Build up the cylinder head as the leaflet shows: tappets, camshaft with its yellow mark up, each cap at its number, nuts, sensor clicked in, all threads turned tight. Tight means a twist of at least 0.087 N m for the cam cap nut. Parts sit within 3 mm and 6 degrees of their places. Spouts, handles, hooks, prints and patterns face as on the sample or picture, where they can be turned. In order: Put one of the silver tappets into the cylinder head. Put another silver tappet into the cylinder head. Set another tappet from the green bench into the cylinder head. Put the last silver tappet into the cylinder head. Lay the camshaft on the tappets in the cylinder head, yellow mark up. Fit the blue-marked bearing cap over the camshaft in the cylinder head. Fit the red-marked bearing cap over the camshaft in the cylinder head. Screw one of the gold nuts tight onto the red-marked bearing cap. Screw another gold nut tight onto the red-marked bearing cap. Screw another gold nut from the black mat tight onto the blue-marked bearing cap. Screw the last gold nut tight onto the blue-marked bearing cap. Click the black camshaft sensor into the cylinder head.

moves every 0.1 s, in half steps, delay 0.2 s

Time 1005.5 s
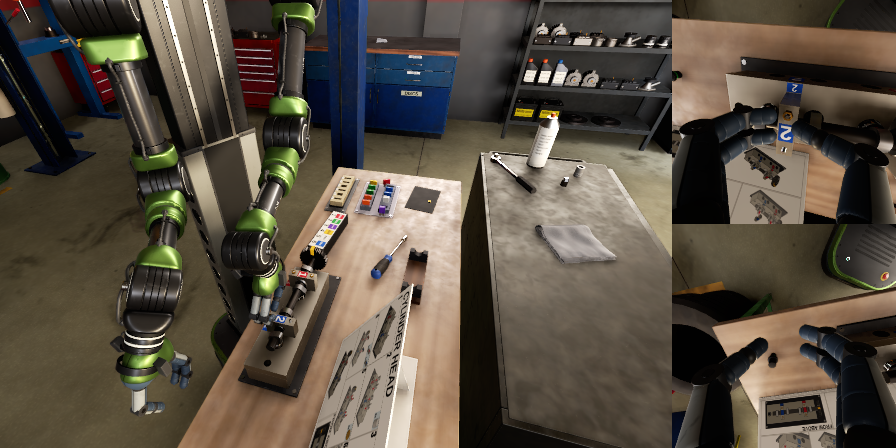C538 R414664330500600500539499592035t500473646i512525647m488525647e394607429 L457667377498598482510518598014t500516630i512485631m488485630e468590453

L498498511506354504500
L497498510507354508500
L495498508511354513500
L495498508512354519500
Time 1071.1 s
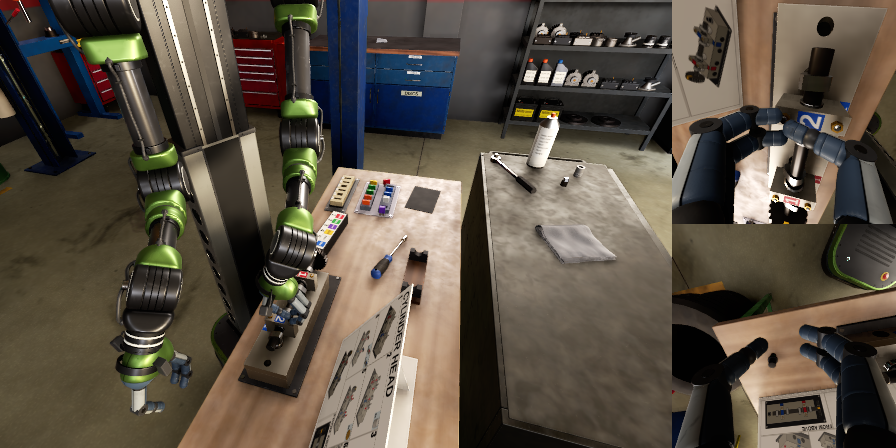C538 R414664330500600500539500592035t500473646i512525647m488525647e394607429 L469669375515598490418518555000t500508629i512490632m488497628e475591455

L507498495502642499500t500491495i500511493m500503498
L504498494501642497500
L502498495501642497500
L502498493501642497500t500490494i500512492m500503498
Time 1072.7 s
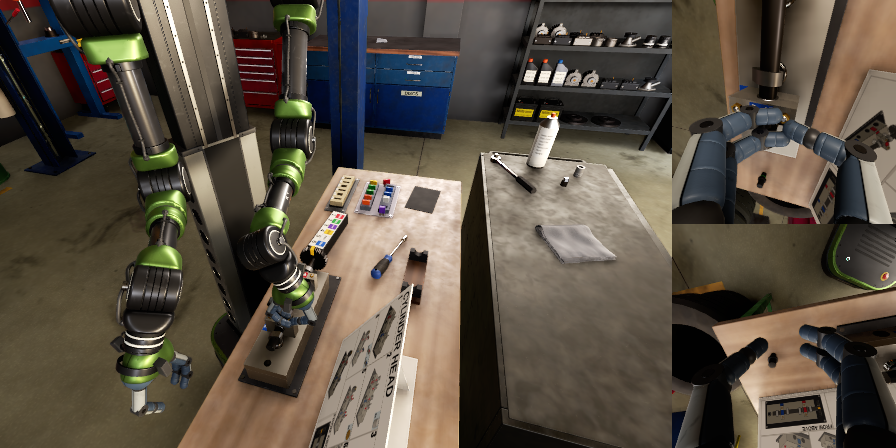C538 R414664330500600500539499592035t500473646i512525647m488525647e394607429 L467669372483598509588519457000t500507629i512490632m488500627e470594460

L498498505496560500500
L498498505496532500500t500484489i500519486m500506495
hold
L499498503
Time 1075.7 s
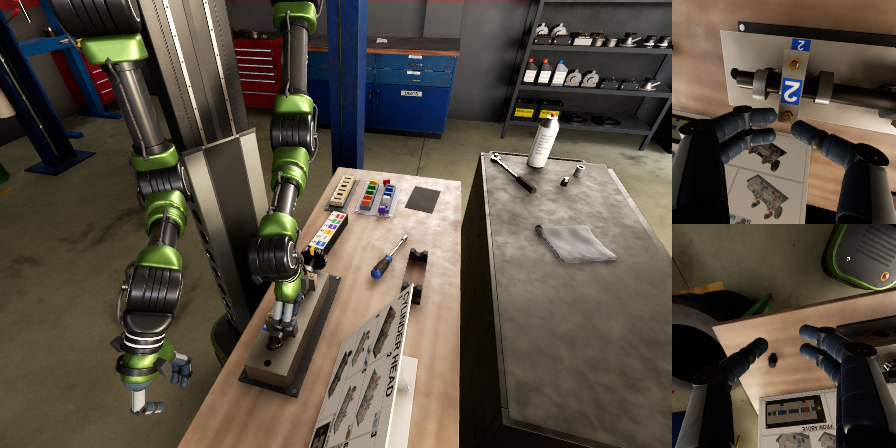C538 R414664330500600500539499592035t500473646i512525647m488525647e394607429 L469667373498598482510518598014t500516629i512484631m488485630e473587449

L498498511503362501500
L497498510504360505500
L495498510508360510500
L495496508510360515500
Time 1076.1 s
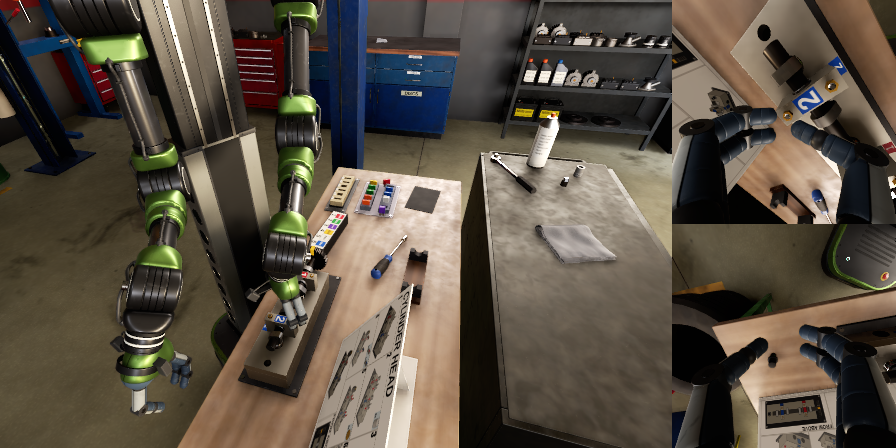C538 R414664330500600500539499592035t500473646i512525647m488525647e394607429 L469667374511599487440517578014t500516629i512484631m488485630e475589452

L495498508510362520500
L494498507506362521500
L493500505502366521500
L493502505498382518500
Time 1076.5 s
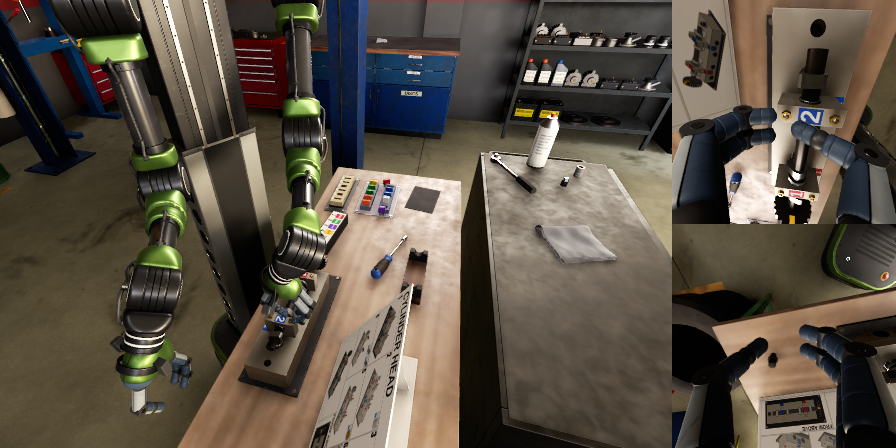C538 R414664330500600500539499592035t500473646i512525647m488525647e394607429 L469667375508600499401508515014t500516629i512484631m488485630e478593458

L495504504498406511500
L497508503498438507500
L499510503
hold
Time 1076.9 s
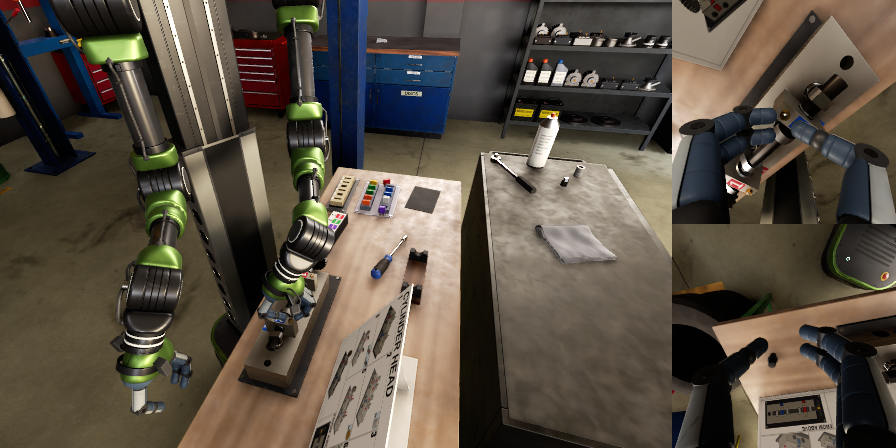C538 R414663330500600500539499592035t500473646i512525647m488525647e394607429 L468668375500600501410500457014t500516629i512484631m488485630e478598467

L501506502
hold
hold
hold
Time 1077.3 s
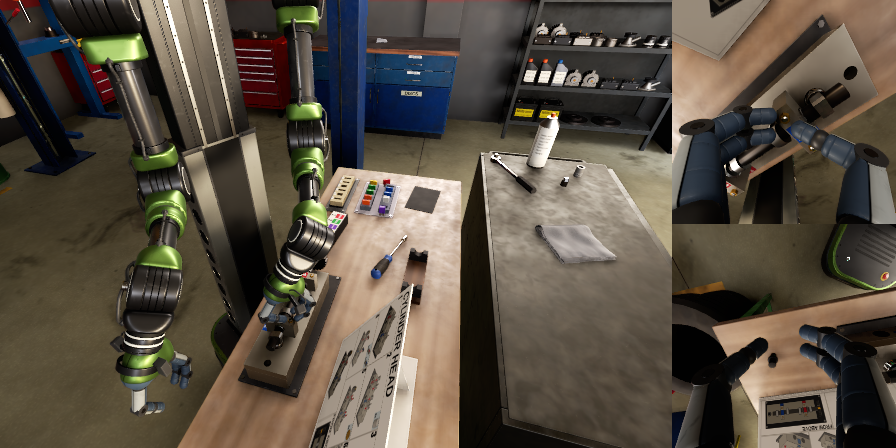C538 R414664330500600500539499592035t500473646i512525647m488525647e394607429 L468669375500600501411500454014t500516629i512484631m488485630e478598468

hold
L499498503t500496500i500506499m500505500
L499498503500502500500
L499498503500504500500t500496500
L499498503500506500500t500496500i500505500m500505500
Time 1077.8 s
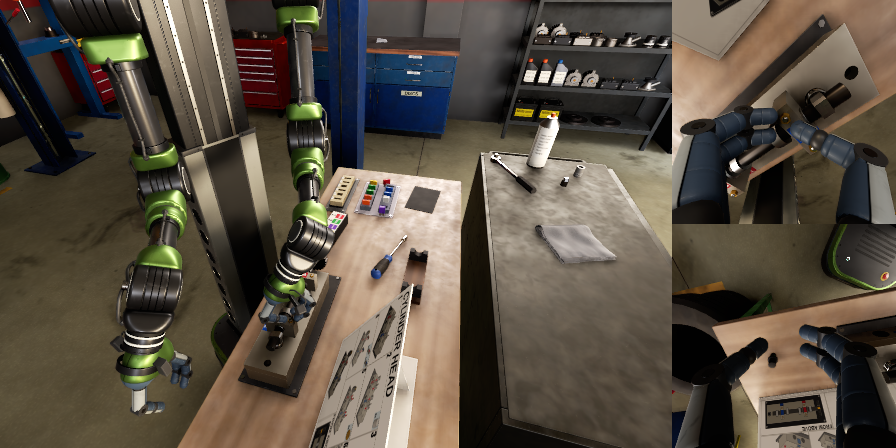C538 R414664330500600500539499592035t500473646i512525647m488525647e394607429 L468669375500600501411500455008t500513629i512488630m488488630e478598468

Lt500496500i500500501m500505500
L501498502500508500500t500496500m500505500
L501498502499526498500t500496500i500499499m500504500
L503498503499550496500t500498498i500504498m500502499
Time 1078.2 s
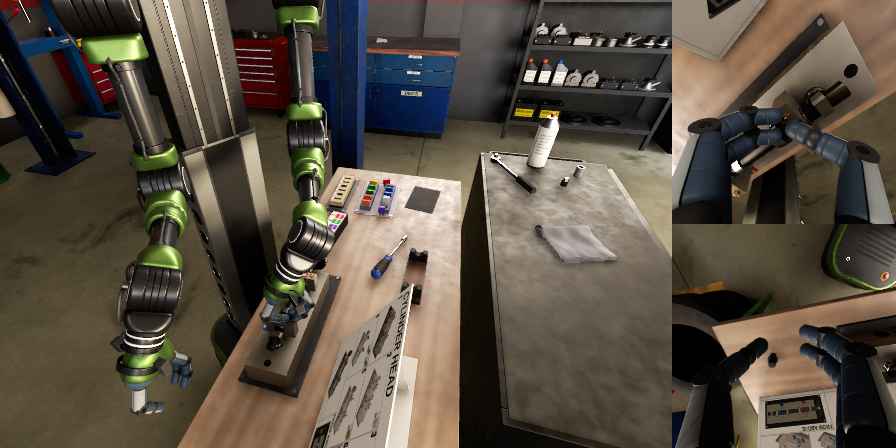C538 R414664330500600500539499592035t500473646i512525647m488525647e394607429 L467669375500600501410500457001t500509629i512489631m488493631e478598467

L505498502501582491500t500497497i500506497m500502498
L506500504501608487500t500495497i500507498m500503498
L505498502499624481500
L505498502497632480500t500494497i500507497
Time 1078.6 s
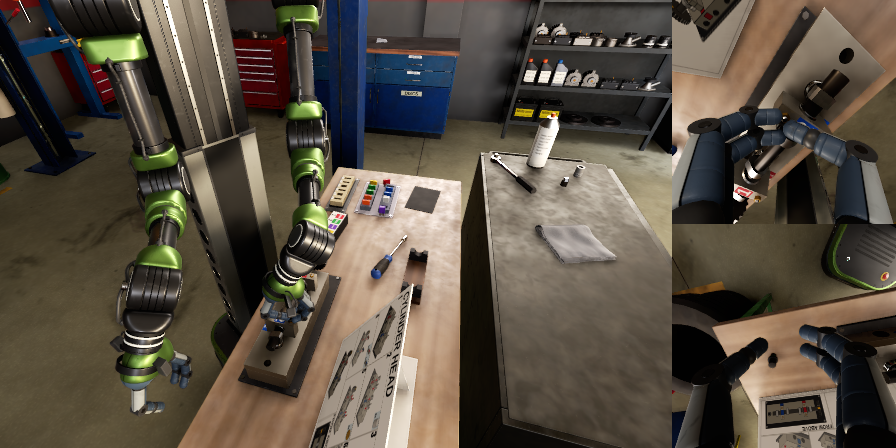C538 R414664330500600500539499592035t500473646i512525647m488525647e394607429 L468669375505600499400505502000t500508628i512490631m488496629e478595461

L505498502493634481500t500493496m500502499
L506498500492636486500i500508496
L506500500495636491500t500493496i500508495m500503499
L506498498498636494500t500492495i500509494m500503498
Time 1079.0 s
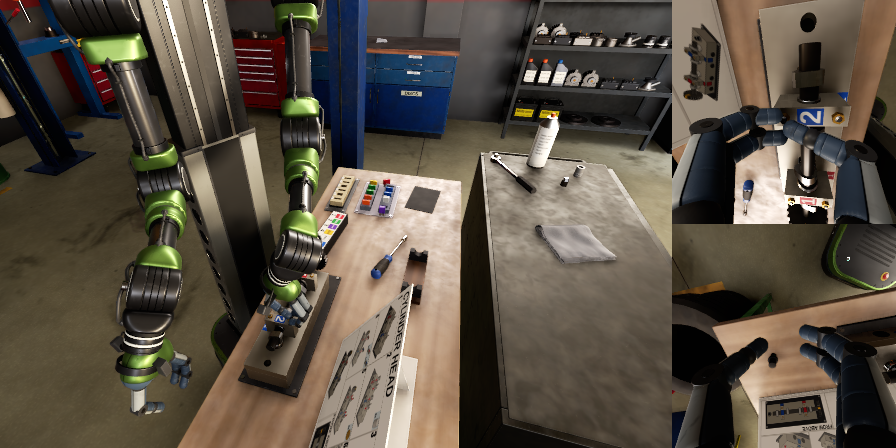C538 R414664330500600500539499592035t500473646i512525647m488525647e394607429 L469669375512599490422515560000t500508628i512490632m488497629e476590454

L505498496499636498500i500510494
L504498494500636500500t500491495m500503498
L502498495500636500500i500511493
L502498493501636497500m500503498
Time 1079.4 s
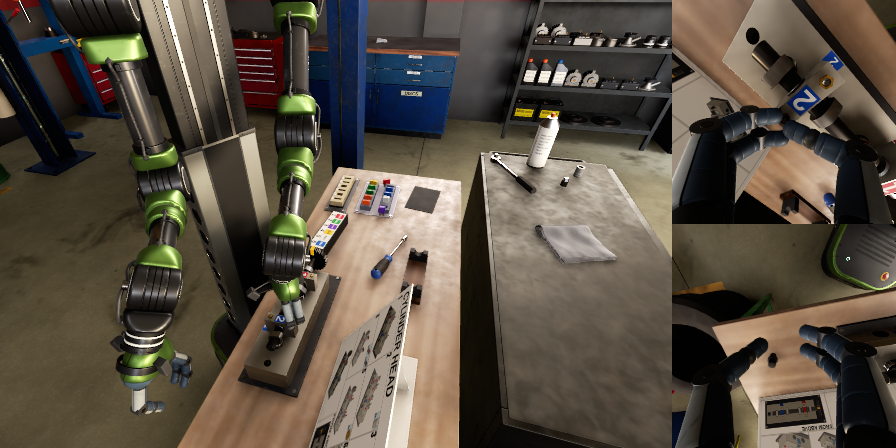C538 R414664330500600500539500592035t500473646i512525647m488525647e394607429 L469669374503598482483518597000t500508628i512490632m488498628e474588450

L500498494503636497500t500490494i500512493m500503498
L498498494504636494500
L495498493507636491500t500489494i500513492m500504498
L493498494510636486500
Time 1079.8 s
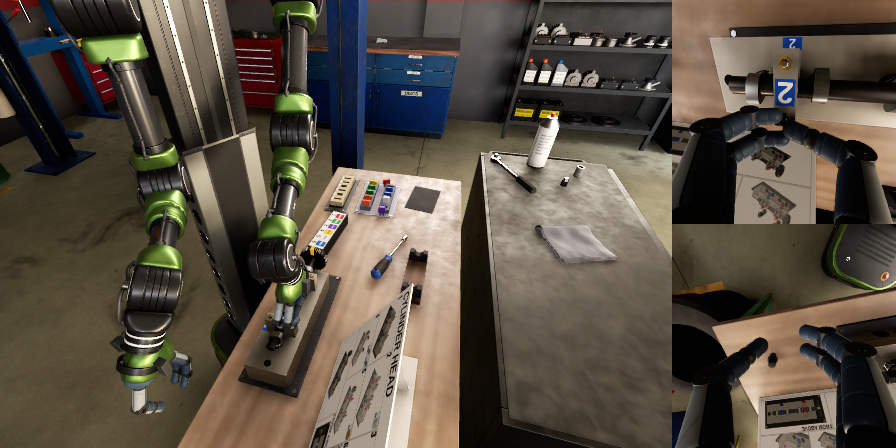C538 R414664330500600500539500592035t500473646i512525647m488525647e394607429 L469669373491599486553517583000t500508628i512490632m488499628e471587449

L492498497509638479500t500488493i500514491m500504497
L490500497506634476500
L491500499503616480500t500487491i500515490m500505496
L494500500501590485500
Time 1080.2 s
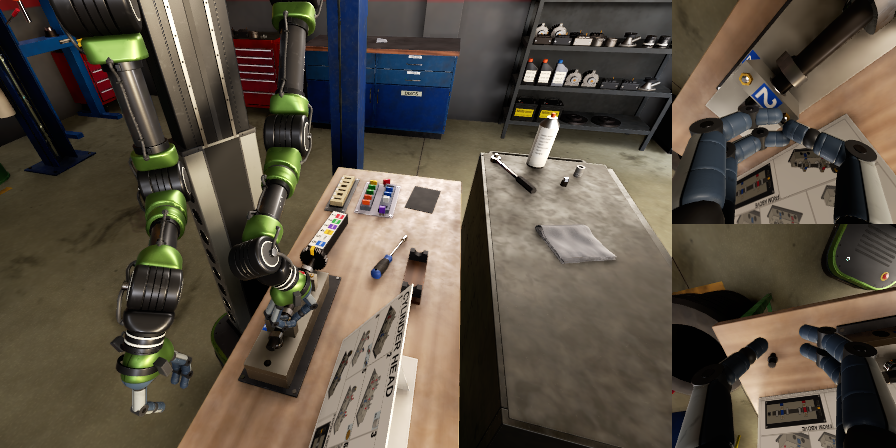C538 R414664330500600500539499592035t500473646i512525647m488525647e394607429 L469669372493600498596507526000t500507629i512490632m488500628e467588451

L496500501499558492500
Lt500486490i500516490m500506496
hold
Lt500485489i500517489m500507495
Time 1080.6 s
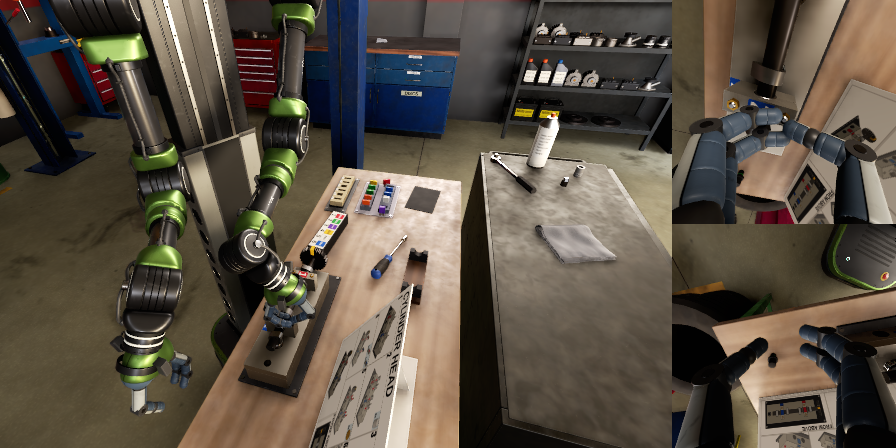C538 R414664330500600500539499592035t500473646i512525647m488525647e394607429 L468669372499600500599501486000t500507629i512490632m488500628e466592457

L499498503499502498500t500484489
Lt500484488i500518488
Lm500507495
Lt500487491i500514491m500506496
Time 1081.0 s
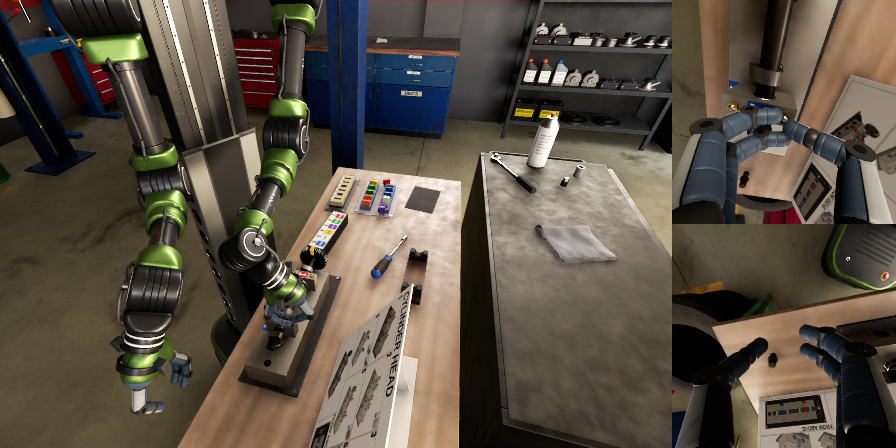C538 R414664330500600500539499592035t500473646i512525647m488525647e394607429 L468669372500600500599501485000t500507629i512490632m488501628e466592457

Lt500495498i500505498m500502499
L499496503t500501500i500499500m500499500
L499494503t500502500i500498500m500497500
L499490503t500504500i500496500m500496500
L501488502500502500500t500508500i500492500m500488501
L501488502500506500500t500506500i500496499
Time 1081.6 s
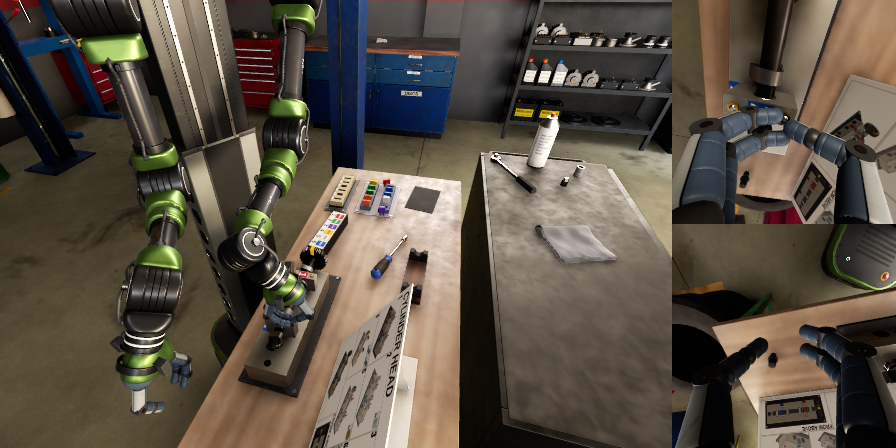C538 R414664330500600500539499592035t500473646i512525647m488525647e394607429 L468669372500600500599500485000t500509629i512489632m488499628e466592458

L501494502500508500500t500504500m500490502
L501502504
L501508504t500501500m500497501
L500510504500502500500
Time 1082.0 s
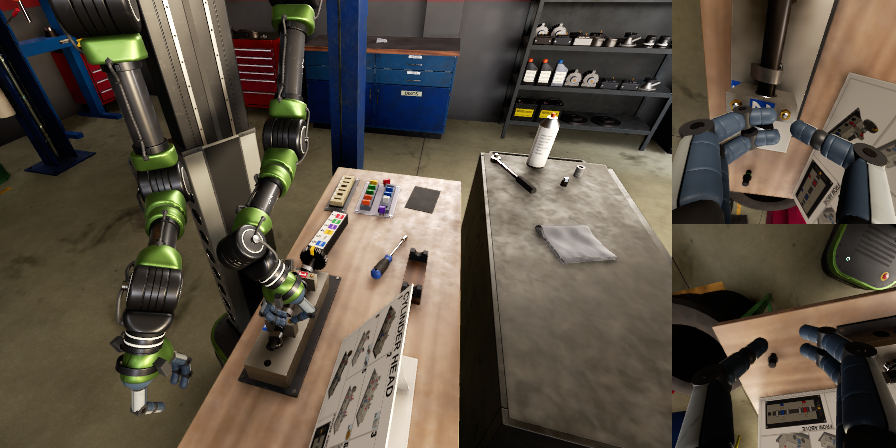C538 R414664330500600500539499592035t500473646i512525647m488525647e394607429 L468668372500600500598500482012t500515629i512484631m488488630e466593458

L499508503
hold
hold
hold
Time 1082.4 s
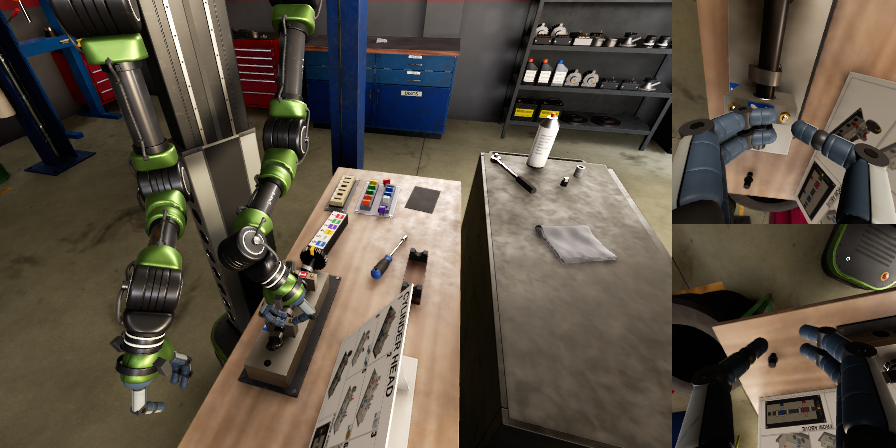C538 R414664330500600500539499592035t500473646i512525647m488525647e394607429 L468669372500600500598500481014t500516629i512484631m488486630e466593458

hold
Lt500495500i500505500m500504500
L503500501500502500500
L503500501500504500500i500505500m500505500
L501500502500506500500t500495500i500505500m500505500
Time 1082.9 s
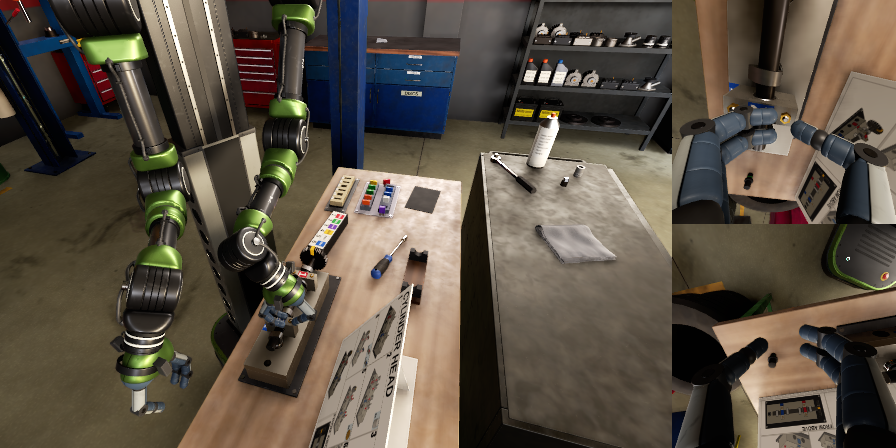C538 R414664330500600500539499592035t500473646i512525647m488525647e394607429 L468670372500600500598500480008t500513629i512487631m488488630e466593458

L501498504498508501500t500495500i500505500m500504500
L500498504497508499500t500495500i500500499m500505500
L501500504499510498500t500498498i500503498m500502499
L501500504500514500500t500491493i500509494m500506496
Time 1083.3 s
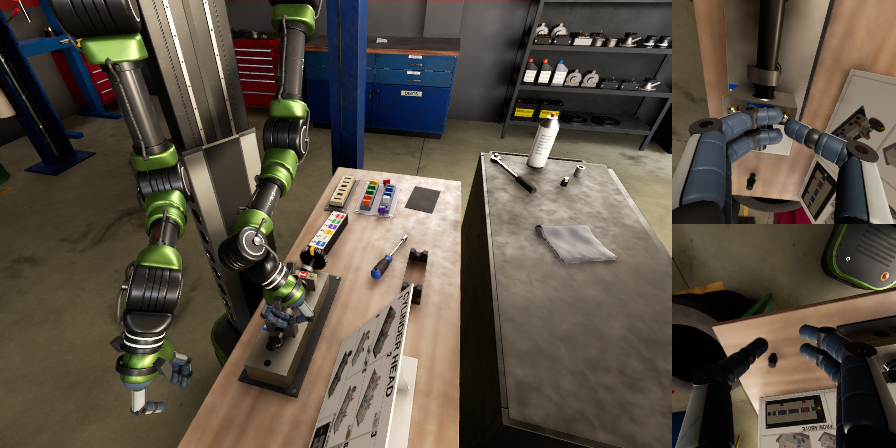C538 R414664330500600500539499592035t500473646i512525647m488525647e394607429 L468669372500600500597500476000t500508629i512490631m488494630e466593459

L500500504500516500500t500488490i500513493m500508494
L500498504500518500500t500491494i500510495m500505497
L500498504500520500500t500490493i500512494m500504498
L500498504500522500500t500491494i500511495m500502499
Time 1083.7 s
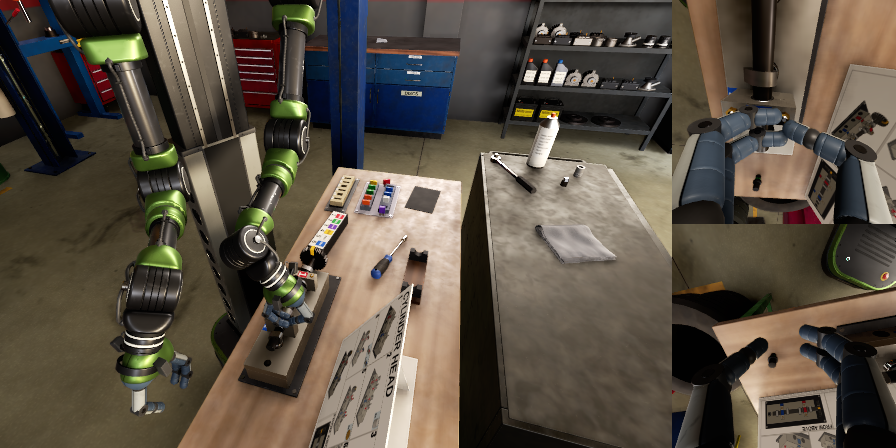C538 R414664330500600500539499592035t500473646i512525647m488525647e394607429 L468670372500600500595500469000t500507628i512489631m488498627e467594460

L500498504500524500500
L500498504500526500500t500489493i500512494m500503499
Lt500491494i500511495m500502499
Lt500489492i500512493m500503498
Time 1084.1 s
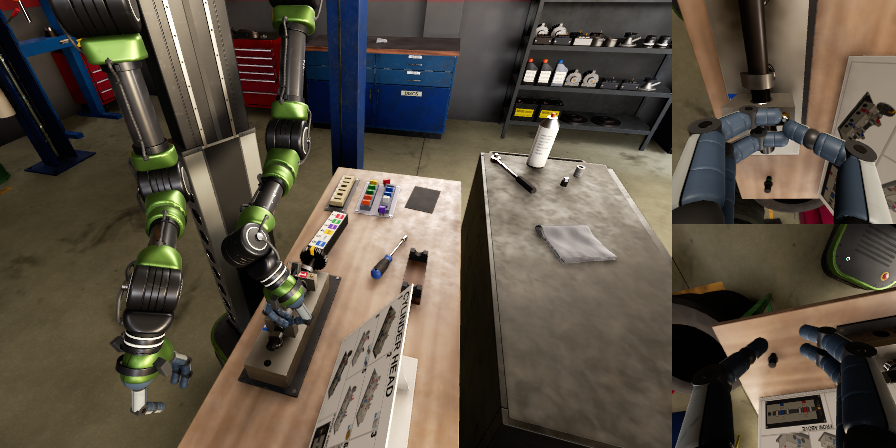C538 R414664330500600500539499592035t500473646i512525647m488525647e394607429 L468670372500600500590500457000t500507628i512489631m488498627e467595463

Lt500488491i500514492m500504497
L500500504498502501500t500486489i500516491m500506496
Lt500489492i500513493m500503498
Lt500492495i500511495m500501500
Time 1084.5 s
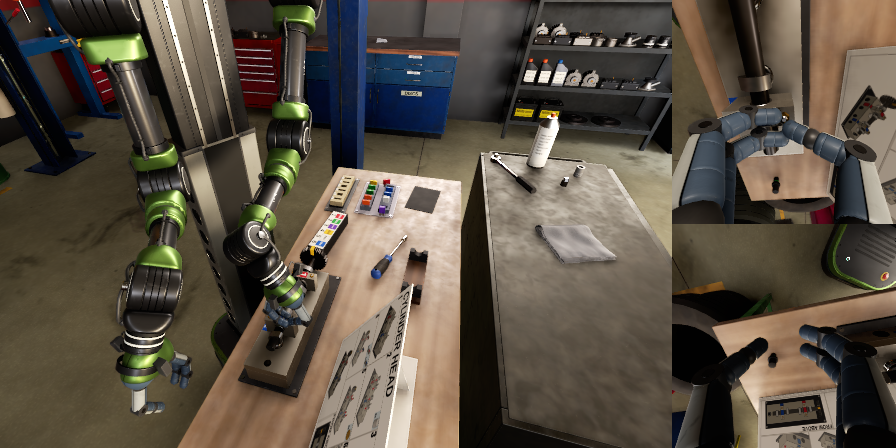C538 R414664330500600500539499592035t500473646i512525647m488525647e394607429 L467670372500600500588500453000t500507628i512489631m488499627e467596464

Lt500490493i500512494m500502499
L500500504500502500500t500488492i500514493m500504498
Lt500486489i500515491m500505496
L500500504500504500500t500484488i500517490m500507495
L500500504500504500500t500483486i500518489m500508494
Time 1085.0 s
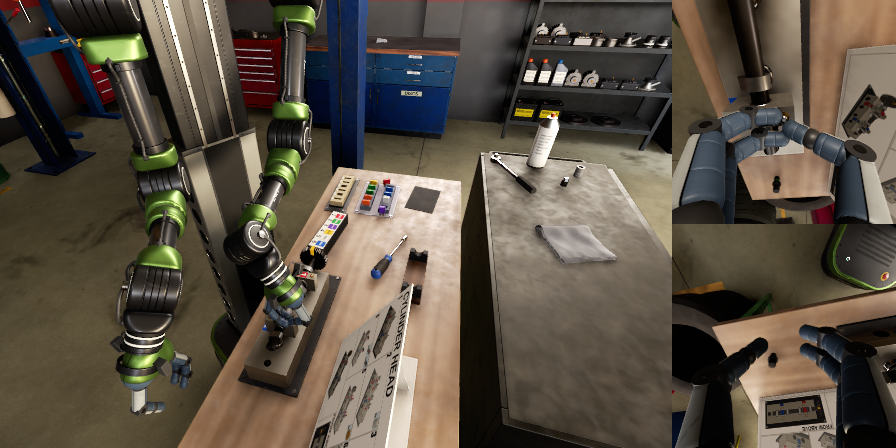C538 R414664330500600500539499592035t500473646i512525647m488525647e394607429 L467670372500600500588500452000t500507629i512489631m488499627e468596464

L500500504500504500500t500482485i500519488
L500498504500504500500
Li500520488
hold
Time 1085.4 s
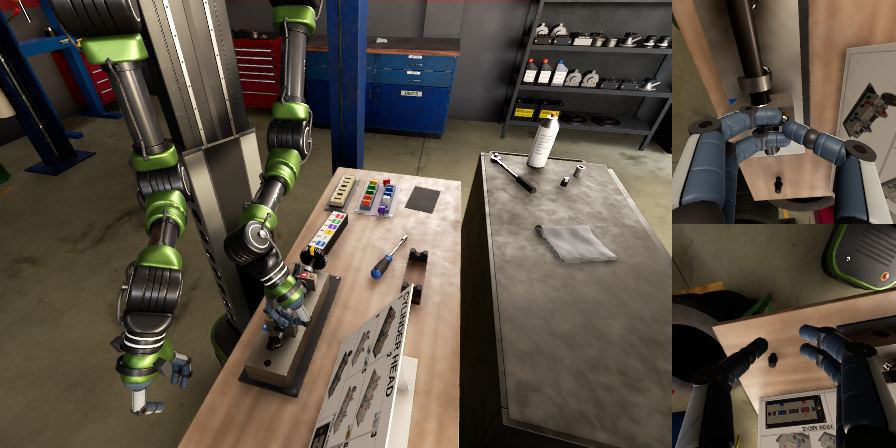C538 R414664330500600500539499592035t500473646i512525647m488525647e394607429 L467670372500600500587500451000t500507628i512489631m488500627e468596464

hold
L500498504500514500500
L500498504500526500500
L498498505498536501500
L498498505497540499500
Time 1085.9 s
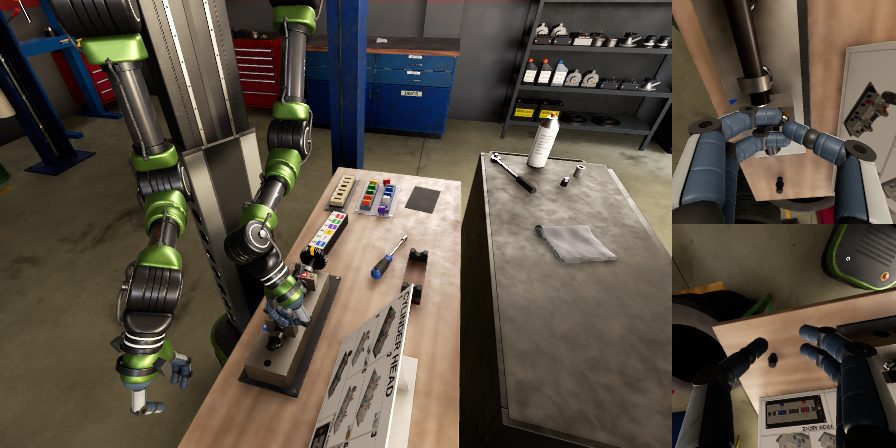C538 R414664330500600500539499592035t500473646i512525647m488525647e394607429 L467670372500600501584501446000t500507628i512489631m488500627e468597465

L498498505497542499500
L498498505499542498500
L498498505500542500500
L498498507500542500500
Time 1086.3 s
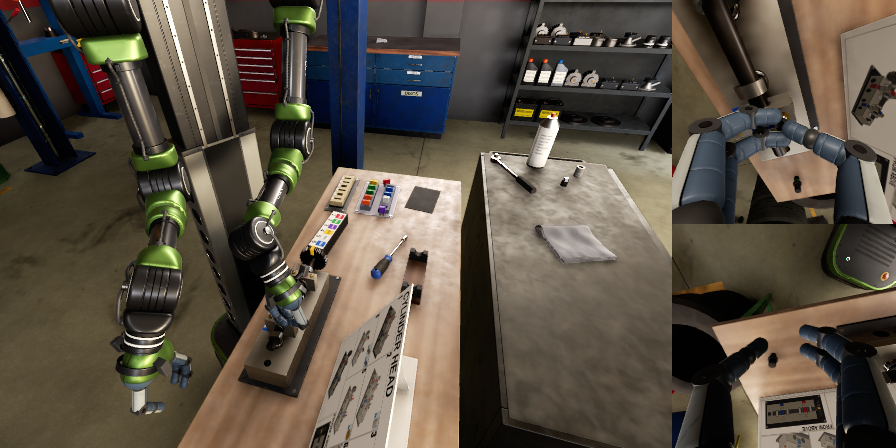C538 R414664330500600500539499592035t500473646i512525647m488525647e394607429 L467670372500600500572500431000t500507628i512489631m488500627e469599469

L498498507498544501500
L498498507498544501500
L498498507498542501500
L500498506500542500500
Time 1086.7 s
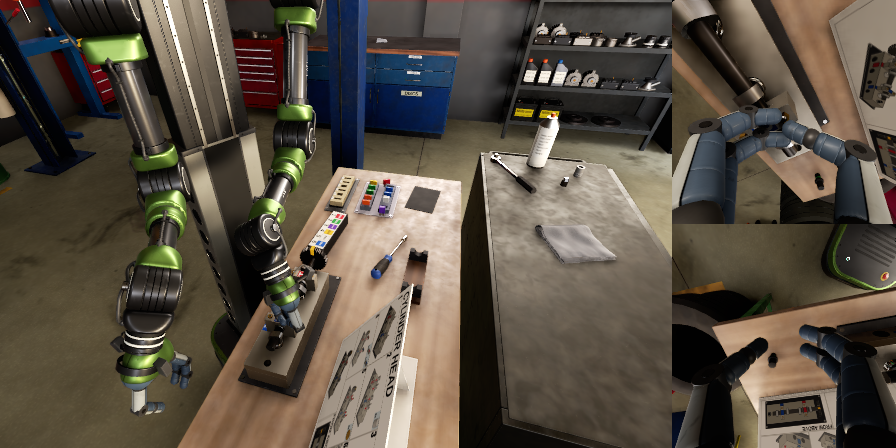C538 R414664330500600500539499592035t500473646i512525647m488525647e394607429 L467670372500600500555500416000t500507628i512489631m488500627e470600472

L500498506500542500500
L500498506500542500500
L500498506498530501500
hold
